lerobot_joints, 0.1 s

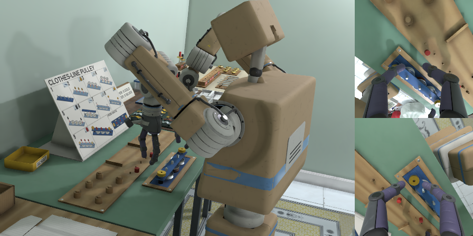R joints 133 9 -114 123 -55 24 52, 297 -112 69, 0 0 -100, -88 48 0, 36, tips 0 -27 146, 0 26 147. L joints 131 5 -111 116 -59 25 -10, 315 88 75, 0 0 -100, 86 -51 0, 37, tips 0 27 146, 0 -27 147. Torso joints 372. Base. Camera -325 1147 635, 44 -84 -32, -87 -49 9
{"right_j1.pos": 133.2, "right_j2.pos": 9.0, "right_j3.pos": -113.9, "right_j4.pos": 123.4, "right_j5.pos": -54.6, "right_j6.pos": 23.5, "right_j7.pos": 52.3, "right_grip.pos": 29, "right_thumb_x.pos": 0.0, "right_thumb_y.pos": -26.9, "right_thumb_z.pos": 146.0, "right_index_x.pos": 0.0, "right_index_y.pos": 26.0, "right_index_z.pos": 146.9, "left_j1.pos": 130.6, "left_j2.pos": 5.5, "left_j3.pos": -111.0, "left_j4.pos": 115.5, "left_j5.pos": -58.9, "left_j6.pos": 25.5, "left_j7.pos": -10.2, "left_grip.pos": 30, "left_thumb_x.pos": 0.0, "left_thumb_y.pos": 27.0, "left_thumb_z.pos": 146.1, "left_index_x.pos": 0.0, "left_index_y.pos": -26.8, "left_index_z.pos": 146.6, "t1.pos": 372.2, "forward.pos": 0.0, "left.pos": 0.0, "turn_left.pos": 0.0}

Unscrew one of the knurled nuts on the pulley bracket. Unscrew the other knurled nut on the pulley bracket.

{"right_j1.pos": 133.1, "right_j2.pos": 9.0, "right_j3.pos": -114.0, "right_j4.pos": 123.4, "right_j5.pos": -54.6, "right_j6.pos": 23.5, "right_j7.pos": 52.3, "right_grip.pos": 29, "right_thumb_x.pos": 0.0, "right_thumb_y.pos": -27.0, "right_thumb_z.pos": 146.0, "right_index_x.pos": 0.0, "right_index_y.pos": 26.1, "right_index_z.pos": 146.8, "left_j1.pos": 131.7, "left_j2.pos": 5.8, "left_j3.pos": -110.4, "left_j4.pos": 119.7, "left_j5.pos": -57.4, "left_j6.pos": 24.7, "left_j7.pos": -15.7, "left_grip.pos": 30, "left_thumb_x.pos": 0.0, "left_thumb_y.pos": 27.6, "left_thumb_z.pos": 145.7, "left_index_x.pos": 0.0, "left_index_y.pos": -27.2, "left_index_z.pos": 146.2, "t1.pos": 372.3, "forward.pos": 0.1, "left.pos": 0.0, "turn_left.pos": 0.0}
